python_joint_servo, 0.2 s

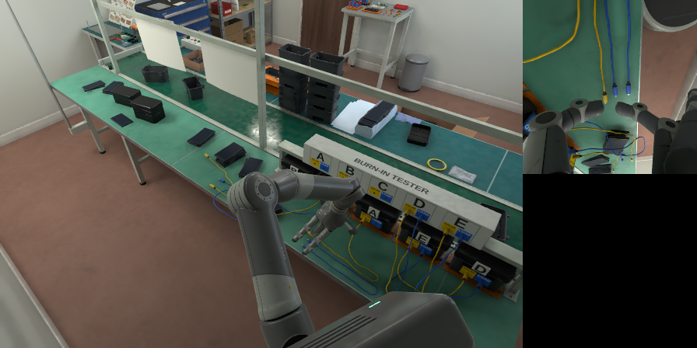R joints 25 57 -64 104 -85 -80 6, 304 -508 844, 23 1 -97, 21 98 6, 17, tips 0 -21 158, 30 125 157, 0 19 160, -30 124 158. Torso joints 704. Base. Camera -42 220 1868, 49 -55 -68, -76 -65 -3
arm.servo_j([0.437, 0.992, -1.120, 1.816, -1.476, -1.393, 0.106])
arm.gripper.move(0.017)
arm.move_thumb(0.000, -0.021, 0.158)
arm.move_index(0.030, 0.125, 0.157)
arm.move_middle(0.000, 0.019, 0.160)
arm.move_ring(-0.030, 0.124, 0.158)
torso.move(0.704)
base.move(0.000, 0.000, 0.000)

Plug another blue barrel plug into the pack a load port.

arm.servo_j([0.415, 0.992, -1.107, 1.837, -1.465, -1.389, -0.057])
arm.move_thumb(0.000, -0.022, 0.158)
arm.move_ring(-0.030, 0.125, 0.157)
